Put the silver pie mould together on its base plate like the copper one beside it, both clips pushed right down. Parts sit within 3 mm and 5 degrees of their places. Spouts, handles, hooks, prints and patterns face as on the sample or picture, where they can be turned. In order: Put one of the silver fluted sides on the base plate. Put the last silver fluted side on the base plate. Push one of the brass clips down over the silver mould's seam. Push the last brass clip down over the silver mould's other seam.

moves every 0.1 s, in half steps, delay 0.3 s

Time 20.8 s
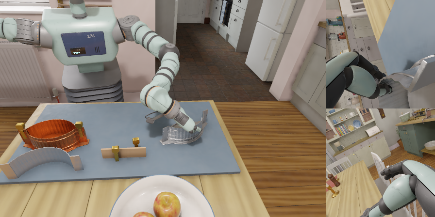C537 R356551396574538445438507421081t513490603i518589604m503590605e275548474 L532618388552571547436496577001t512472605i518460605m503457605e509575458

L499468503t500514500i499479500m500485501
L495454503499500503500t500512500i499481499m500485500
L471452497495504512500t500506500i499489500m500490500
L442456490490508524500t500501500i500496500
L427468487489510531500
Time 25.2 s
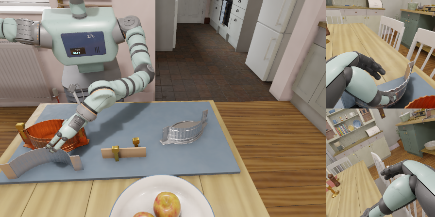C537 R356551396574538445438507421081t513490603i518589604m503590605e275548474 L419609361426567501501500600037t513485605i518436605m503436605e482595451

L496514505t500496500i500505500m500505500
L497504504t500496500i500506500m500505500
Lt500496500i500506500m500505500
Lt500496500i500506500m500505500
Lt500495500i500506500m500505500
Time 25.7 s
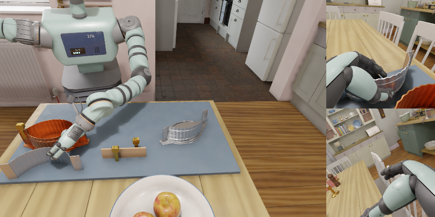C537 R356551396574538445438507421081t513490603i518589604m503590605e275548474 L416618361426567501502500600022t513478605i518444605m503444605e479599452

L502496504t499495500i500506500m500505500
Lt499495500i500506500m500505500
Lt500495500i500506500m500505500
Lt500495500i500501499m500505500
Lt500497500i500501499m500502500
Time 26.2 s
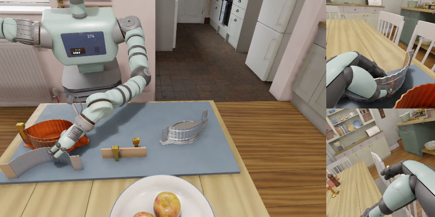C537 R356551396574538445438507421081t513490603i518589604m503590605e275548474 L416619361426567501501500600006t513471605i518453606m503452605e479599452

Lt500495498i499506498m500501499
L502494504t501490496i499508497m500502498
L502488504t501486494i499509496
L501474502i499507497
L499462503t502484495i500507498m500503499
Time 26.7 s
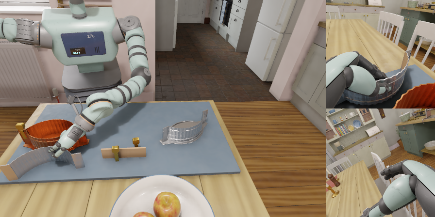C537 R356551396574538445438507421081t513490603i518589604m503590605e275548474 L416619361426567501501500600000t513469605i518456606m503456606e479599452

L500462504t503485495
L502472504
L502484504i498509496m501504498
L502492504
hold
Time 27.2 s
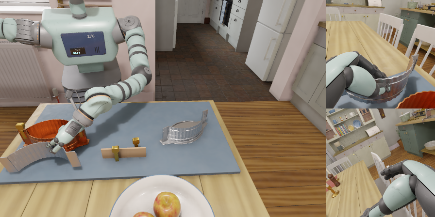C537 R356551396574538445439507421081t513490603i518589604m503590605e275548474 L416613361426567501501500600000t512468605i518457606m503456605e480596451

hold
L506470506
L516444512
L540430524498496501500
L565430538496490502500
